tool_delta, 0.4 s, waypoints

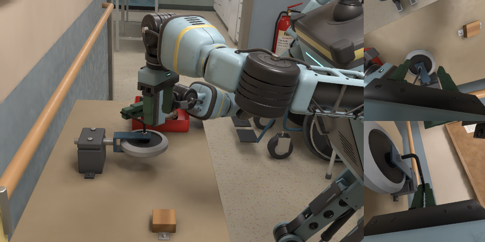R -120 452 987, -71 -1 -70, 1 -100 1, 6. L -35 411 903, 0 100 -1, -50 -1 -86, 70. Base. Camera 580, 2 43 90, 100 -6 0

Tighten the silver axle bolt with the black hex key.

R502497492502489498494 L500500500
